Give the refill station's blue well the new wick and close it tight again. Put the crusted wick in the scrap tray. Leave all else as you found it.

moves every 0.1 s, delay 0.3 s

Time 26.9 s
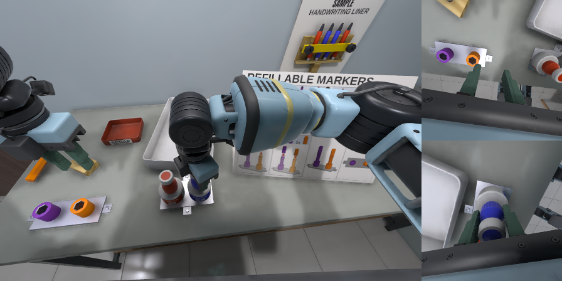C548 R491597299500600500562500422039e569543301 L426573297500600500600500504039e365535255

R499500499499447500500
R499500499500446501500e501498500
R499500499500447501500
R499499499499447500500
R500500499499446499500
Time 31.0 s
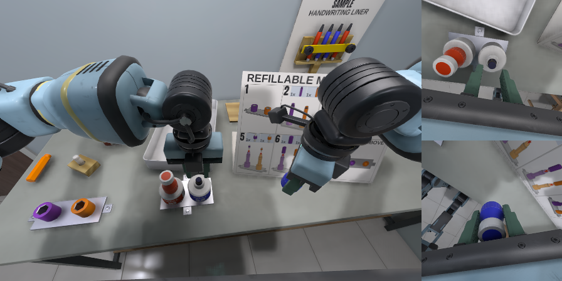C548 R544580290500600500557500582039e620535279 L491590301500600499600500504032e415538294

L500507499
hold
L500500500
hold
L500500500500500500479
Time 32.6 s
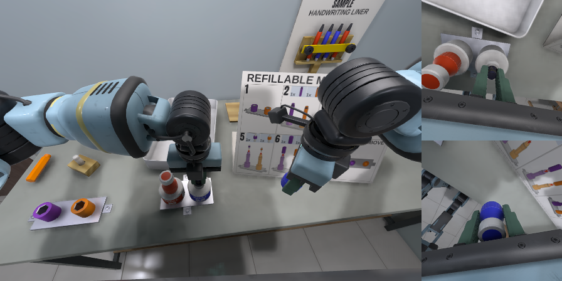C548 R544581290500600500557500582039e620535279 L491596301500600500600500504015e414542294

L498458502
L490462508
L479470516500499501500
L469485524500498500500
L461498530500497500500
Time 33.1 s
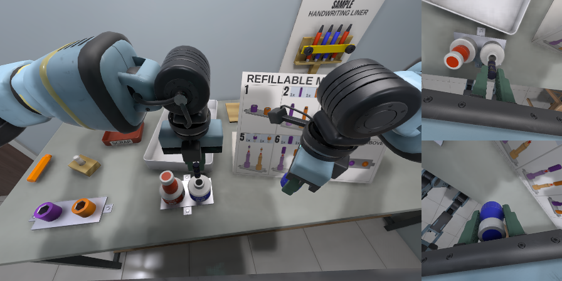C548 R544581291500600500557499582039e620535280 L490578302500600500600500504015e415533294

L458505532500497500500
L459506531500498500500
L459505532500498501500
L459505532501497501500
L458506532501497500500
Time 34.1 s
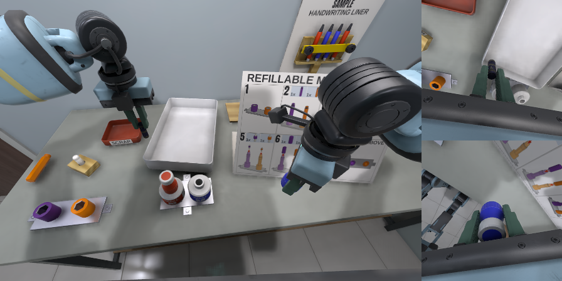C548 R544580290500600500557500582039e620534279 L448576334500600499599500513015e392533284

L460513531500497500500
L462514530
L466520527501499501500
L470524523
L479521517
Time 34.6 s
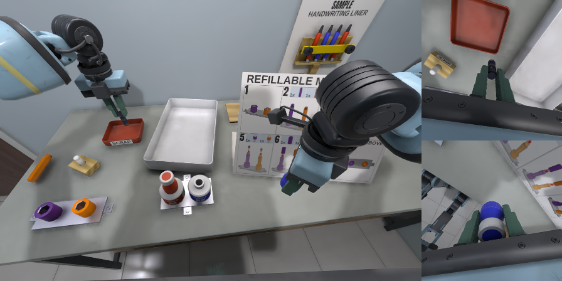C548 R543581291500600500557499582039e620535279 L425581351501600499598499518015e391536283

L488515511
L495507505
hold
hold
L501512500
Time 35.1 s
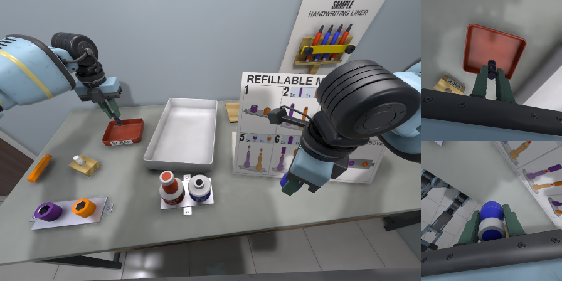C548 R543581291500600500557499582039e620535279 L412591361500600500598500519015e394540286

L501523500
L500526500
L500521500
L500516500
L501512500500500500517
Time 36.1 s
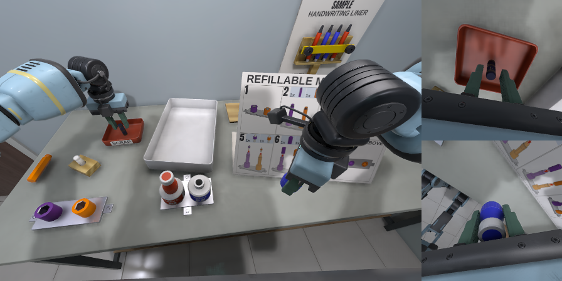C548 R543581291500600500557500582039e620535279 L412604361500600500598500519032e395547286

hold
hold
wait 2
L500488500
L499475498500500500504
L494471487
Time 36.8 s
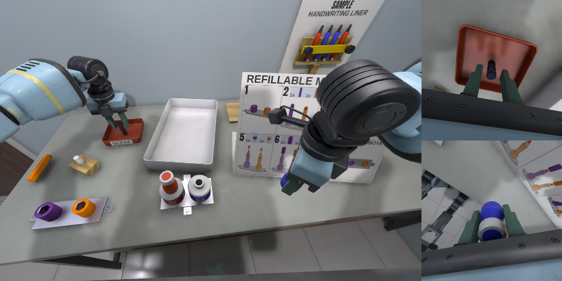C548 R543581291500600500557500582039e620535279 L412604361500600500598500519032e395546286

L487474474
L481481464500502500500
L478489457500505499500
L476495453499509499500
L476498452499511500500
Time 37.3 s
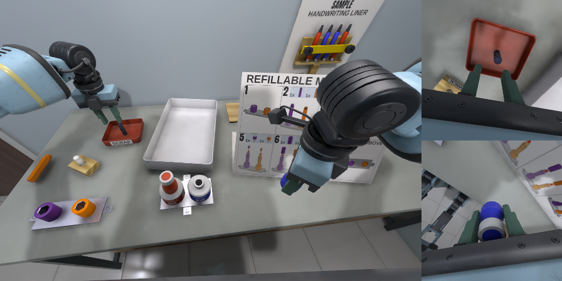C548 R543581291500600500557500582039e620535279 L410593355499600500598501519036e388542281

L479500456499508500500
L480501460
L485501469
L490500480
L495500490
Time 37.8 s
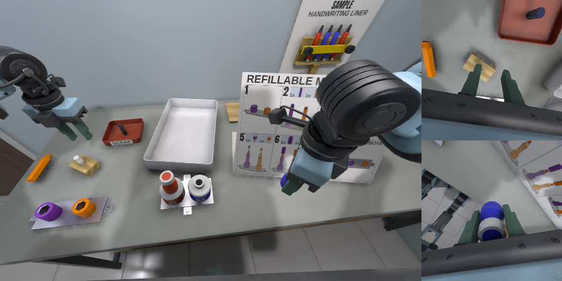C548 R543581291500600500557500582039e620535279 L397589331500600500600500505036e368541260

hold
hold
hold
L500510503500500500496
L500520505e501502503
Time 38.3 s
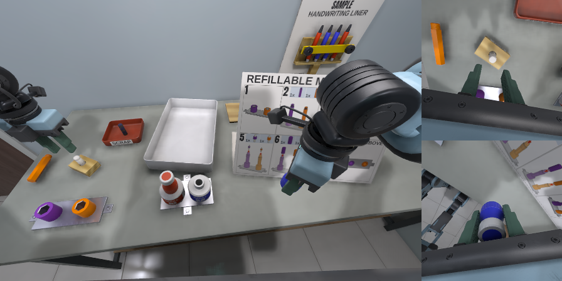C548 R543581291500600500557500582039e620535279 L393589321500600500600500504036e362542251

L500523504
L500520502
L500519501
L500516500
L501509500
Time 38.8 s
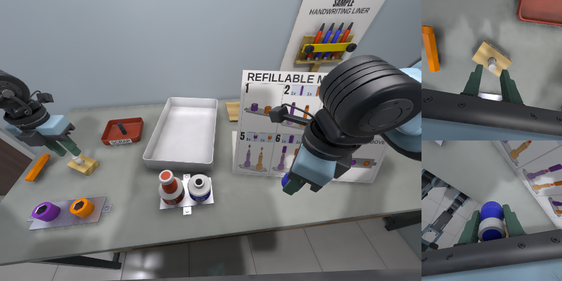C548 R543580290500600500557500582039e620535279 L393596322500600500600500504032e363541251

hold
L500500500
hold
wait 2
L500500500500500500481
L499500501
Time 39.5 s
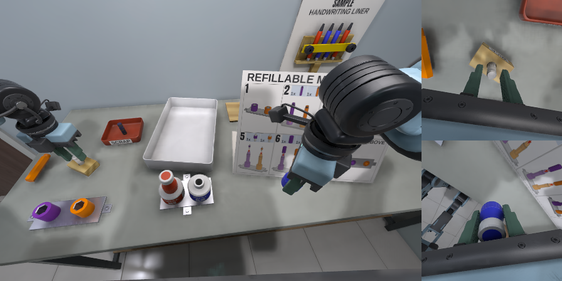C548 R543580290500600500557500582039e620535279 L393602322500600500600500504032e363543252

hold
L500498500
L500490500
L500481500
L501470500
L504463499
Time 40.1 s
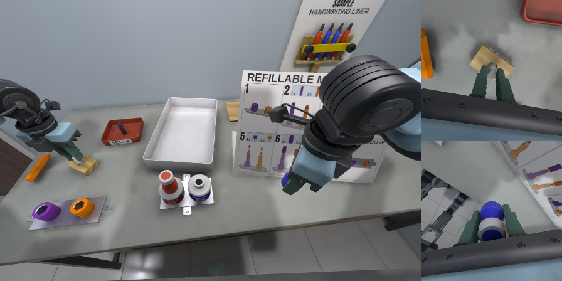C548 R543580290500600500557500582039e620535279 L392601322500600500600500504016e363543252

L518464496
L534469493
L544478491e508490514
L549486489e509491515
L550490488e513493520
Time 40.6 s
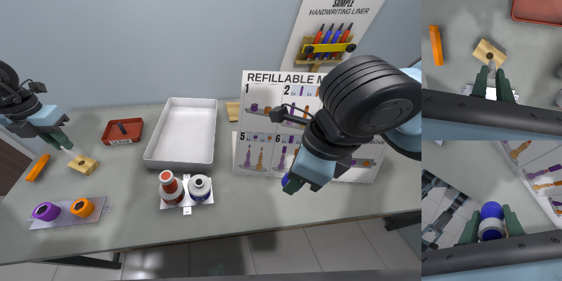C548 R544580290500600500557499582039e620535279 L396585322500600500600500504016e363539253

L551491489e515495522
L550490489e517494523
L550490489e521491525
L551490489
L552491489
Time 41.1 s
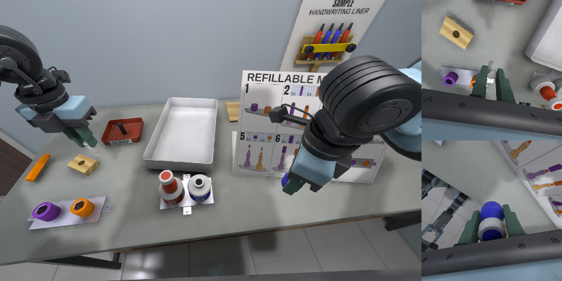C548 R544580290500600500557500582039e620535279 L423577316500600500600500504016e370535262

L551493489
L551494488
Re500499500 L551496489e535491525
L552498489e537490523
L551500489e541492522
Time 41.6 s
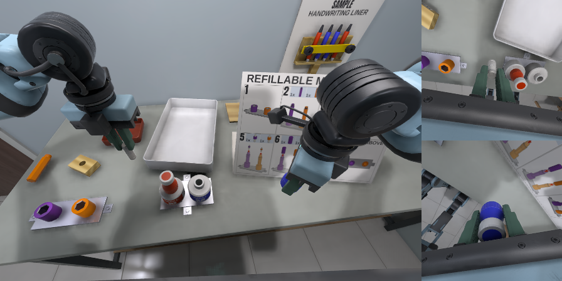C548 R543581290500600500557500582039e620535279 L451573310499600500600501504016e383532277

L550501489
L545506490
L538512492
L524521495
L511528497
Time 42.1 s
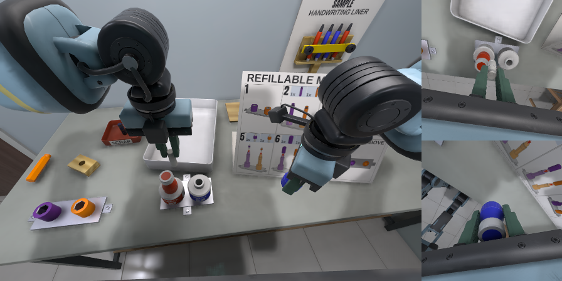C548 R543580290500600500557499582039e620534279 L480571304499600500600501504016e405527290

L503526499
L500520500
L500510500
L500503500
hold
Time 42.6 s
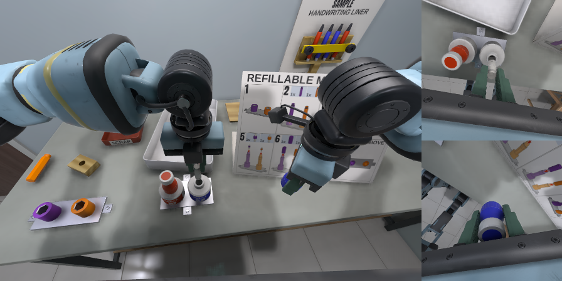C548 R543580290500600500557500582039e620534279 L491582302500600500600500504016e415533294

hold
L500504500
L500507500
L500509500
L500510500
L500513499e498503500
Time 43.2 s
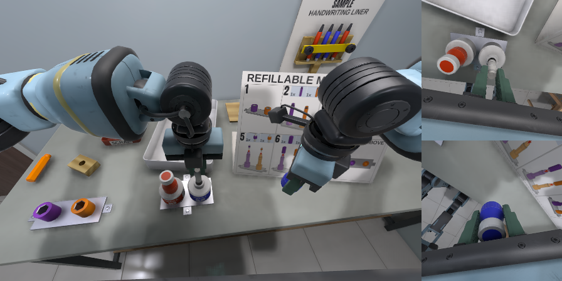C548 R543580290500600500557499582039e620534279 L491586302500600500600500504016e415535294

L500516499
L500516500
L500514500
L500510500
L500508500
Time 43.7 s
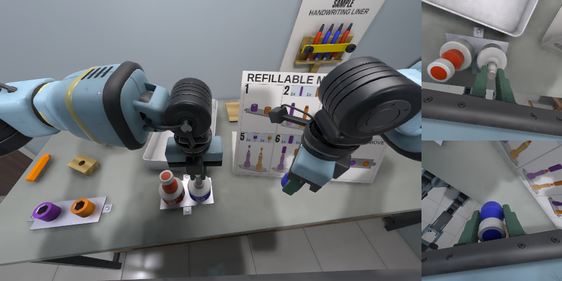C548 R544580290500600500557500582039e620534279 L491592302500600500600500504016e415537294

L500505500
hold
hold
L500500500
hold
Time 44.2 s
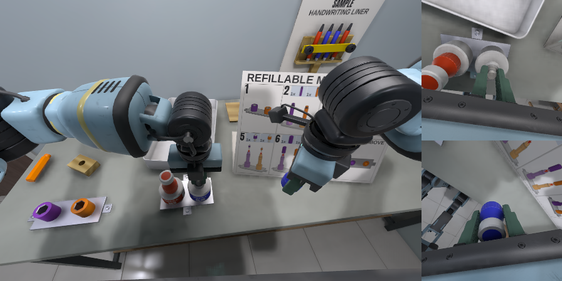C548 R543580290500600500557499582039e620534279 L491597302500600500600500504016e415540295

hold
hold
L500500500500500500516
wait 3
L500496500
L499485500
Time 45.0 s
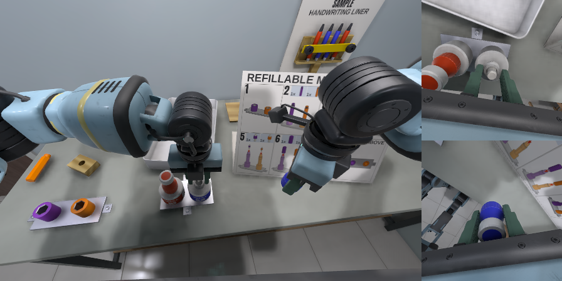C548 R543580290500600500557500582039e620534279 L491597302500600500600500504032e415540294

L498474500
L496466500
R495500501 L488465499
R483500503500498500500 L471474498
R469500505500495500500 L456485498
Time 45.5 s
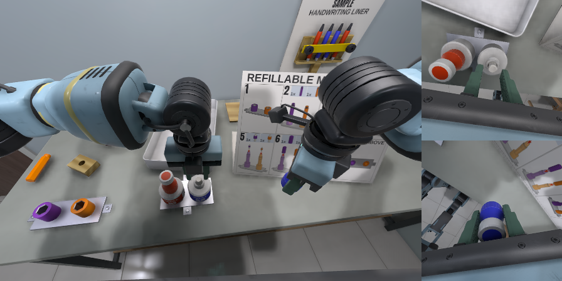C548 R543580290500600500557500582039e620534279 L491589302500600500600500504032e415537294

R456500508500493500500 L449493498e452497478
R449500510500493500500 L449496497
R447500510500492501500e450496526 L448496496
R447500509500492501500e450495521 L448496496
R448499509500492500500e449495517 L449496497
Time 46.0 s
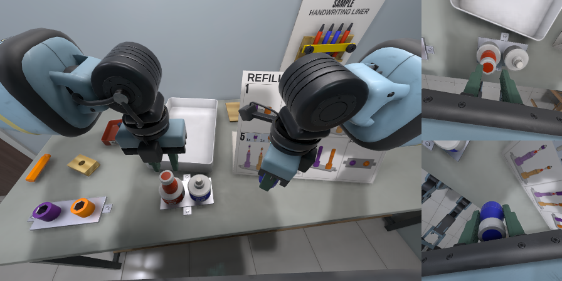C548 R528580293501600500551500586039e608534288 L471578300500600500600500504032e398531287

R448501509501492500500 L449496497
R451506509501491501500 L452497497
R461513508500489501500 L459497498
R478525505500488500500 L471498498
R493530502500488500500 L483499499
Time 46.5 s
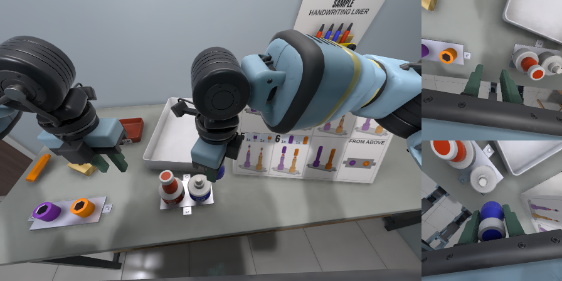C548 R499581298500600500537500593039e579532300 L442576298500600500600500504032e375533269

R500525500500490501500 L493499500
R501516500500494501500
R500508500
hold
hold
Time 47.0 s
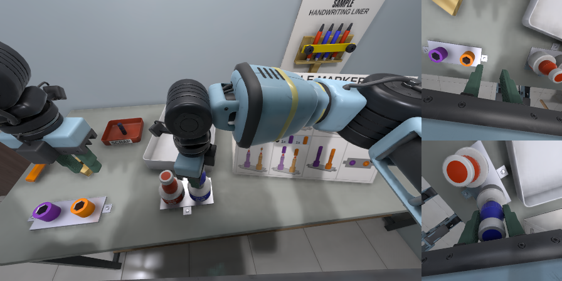C548 R491593300500600500517500598039e568539301 L430575297500600500600500504032e366535257

R501503500e500497500
R501506500
R500507500
R500507500
R500506500
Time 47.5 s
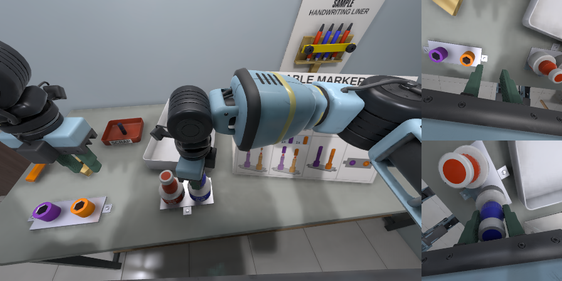C548 R491595300500600500517500599039e569540301 L431575297500600500600500504032e366535258

R500506500
hold
hold
R501502500501509500500
R501502500501521500500
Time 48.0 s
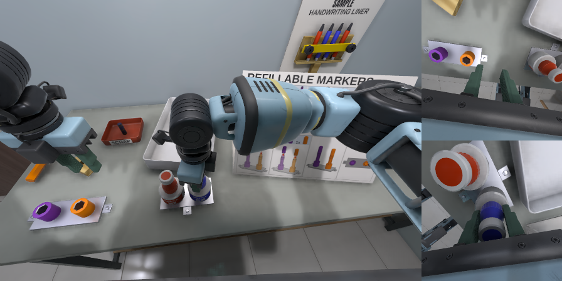C548 R491598300500600500517500599039e569542301 L431575297500600500600500504032e366535258

R501502500501535500500
R500502500501547500500e499500500
R500502500500551500500
R500502500500552500500
R500502500500553500500e499501500
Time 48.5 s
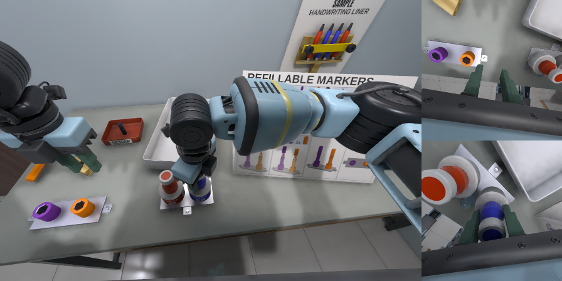C548 R491598300499600500553500585039e569543301 L431575297500600500600500504032e367535258

R500502499500553500500
R500502499501553500500
R500502499500553500500e499501500
R499502499500553500500 L500500500
R499502499500553500500
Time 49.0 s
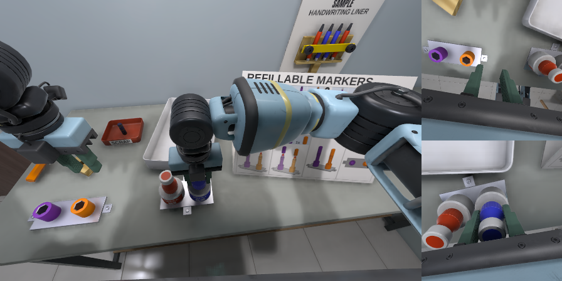C548 R491598300500600500600500502039e569543301 L431576297500600500600500504032e366535258

R499502499500553501500
R499502500500552501500e500501500
R498502500500553501500
R498502500501553501500
R498502500501552501500e499502500
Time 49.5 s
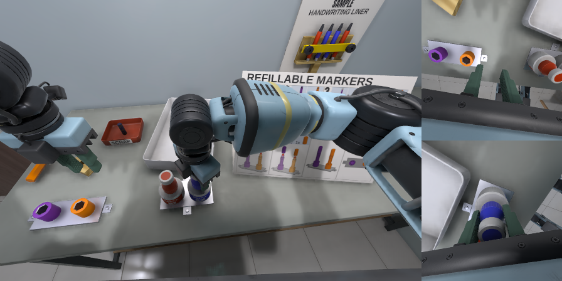C548 R491598300500600500556500417039e569544301 L431576297500600500600500504032e366535258

R498502500501552501500
R498502501501553501500
R498502501501553501500e500501500
R498502501501553501500
R498502501501554500500
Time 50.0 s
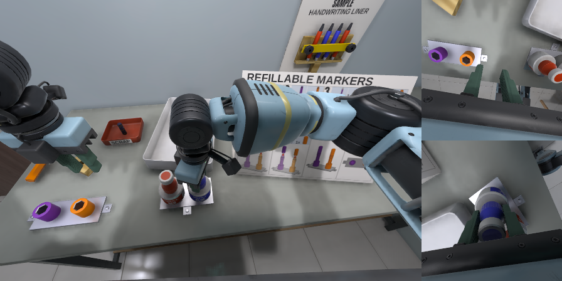C548 R491598299500600499462500408039e569545301 L431575297500600500600500504032e366535258

R499502502502553500500
R499502502502553500500e499500500
R499502502501553500500
R499502502501553500500
R500502502501553500500
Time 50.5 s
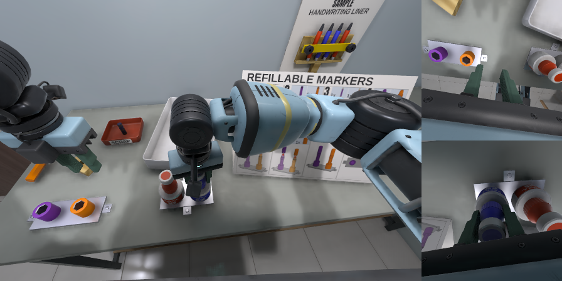C548 R491598299500600500402500482039e569546301 L431575297500600500600500504032e366535258

R500502502501552500500e499501500
R500502502501548500500
R500502502501542500500
R500502501501526500500
hold
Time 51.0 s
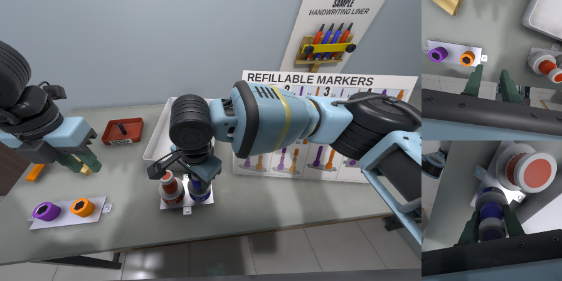C548 R491598299500600500430500571039e569547301 L431575297500600500600500504032e367535258

hold
hold
R501501501501495500512
R500500501501488500500
R500500501501471500500
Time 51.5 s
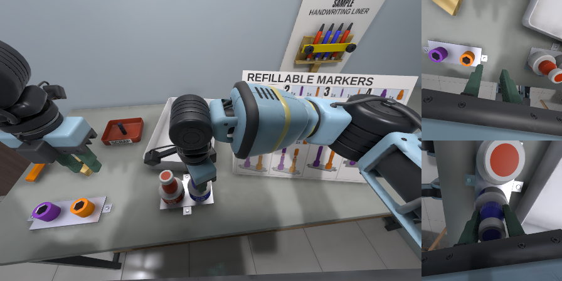C548 R491598299500600500455500589039e569548301 L431575297500600500600500504032e367535258

R500499500500455499500e499495500
R500499500500448499500
R500500500500447500500
R500501500500447500500e501498500
R500500500500448500500
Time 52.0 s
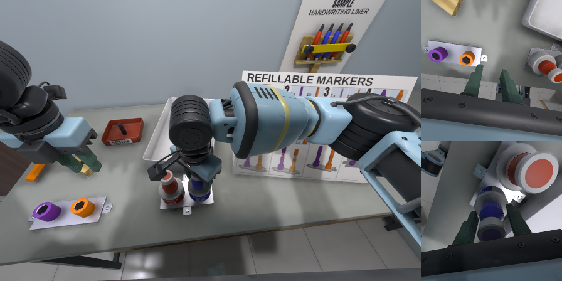C548 R491599300500600500417500555051e569548301 L431576298500600500600500504032e366535258

R500499500500447499500
R500500500500447499500e499495501
R500500500500447500500 Le500498500
R500500500499446500500
R500499500500447499500
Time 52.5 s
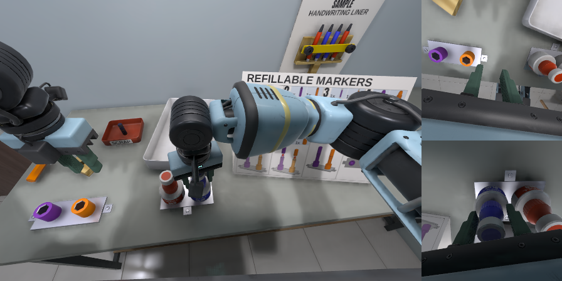C548 R491599300500600501409500459051e569547301 L431576298500600500600500504032e366535258

R500500499500448499500
R500500500500446499500
R500500500500446500500e500497500
R500500500500447500500
R500500500500447499500
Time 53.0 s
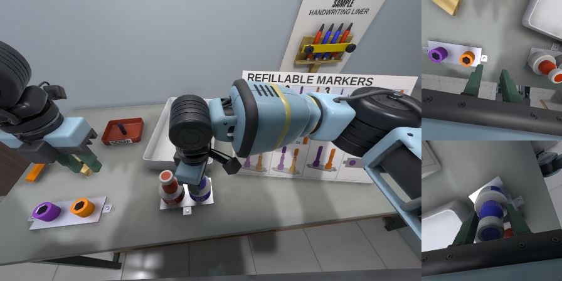C548 R491598299500600500486500401051e569545301 L431575297500600500600500504032e366534257

R500501500500447499500
R500500500500447500500e500497500
R500500500499447500500
R500500500500448500500
R500500500500447500500
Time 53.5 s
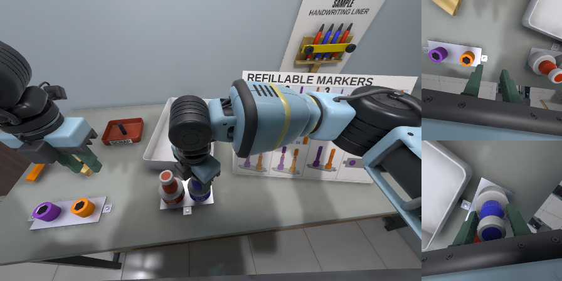C548 R491599299500600501577500436051e569544301 L431576297500600500600500504032e367534257

R500500500500447499500e499496500
R500500500500447499500
R500500500500447500500
R500500500500447500500
R500500500500448500500e500497500
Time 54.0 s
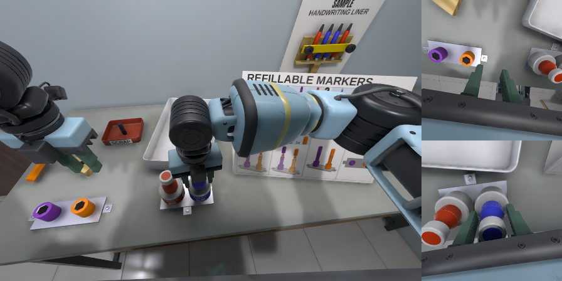C548 R491599299500600500595500531051e569544301 L431576298500600500600500504032e366534258

R500500500500452499500
R500500500500460499480
R500500500500481500500
R500500500500504500500
R500500500500528500500
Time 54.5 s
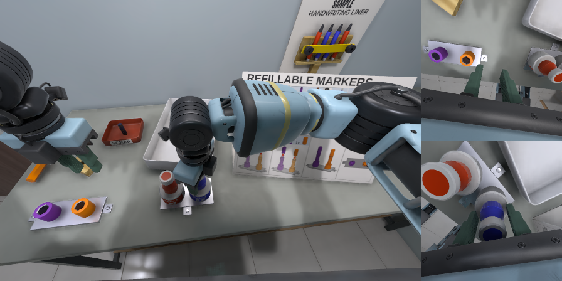C548 R491599300500600501530499595051e569543301 L431576298500600500600500504032e366534258

R500500500500545501500e500500500
R500500500500552501500
R500500499500553501490
R500500499500553501500e500500500
R500500499500553501500
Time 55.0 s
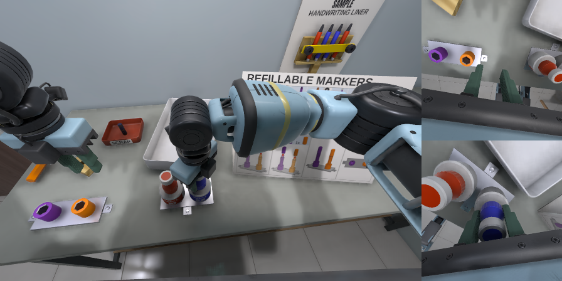C548 R491599300500600501563500577039e569543301 L431576298500600500600500504032e366534257

R499500499500553501500
R499500499500553501500e500501500
R499500499500553501500
R499500499500553501500
R499500499500553501500e501501500
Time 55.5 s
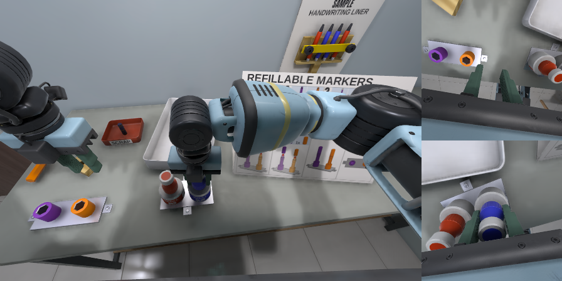C548 R491599300500600501599500488038e569544301 L431576298500600500600500504032e366534257

R499500499501553501500
R498500499501553501500
R498500500501553501500e501502500
R498500500501553502500
R498500500501553501500
